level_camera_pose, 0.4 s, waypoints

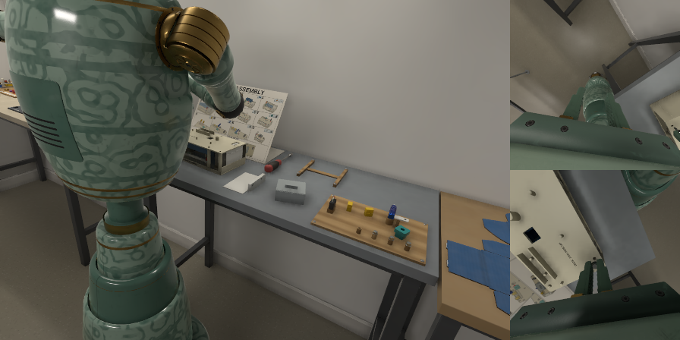R -271 350 1097, 0 100 -1, -76 0 -65, 9. L -547 309 1149, 0 100 0, 99 0 12, 38. Base. Camera 1332, 3 42 91, 100 -7 0
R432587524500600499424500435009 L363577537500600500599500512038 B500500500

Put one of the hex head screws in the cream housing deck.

R432591524501600500424501435000
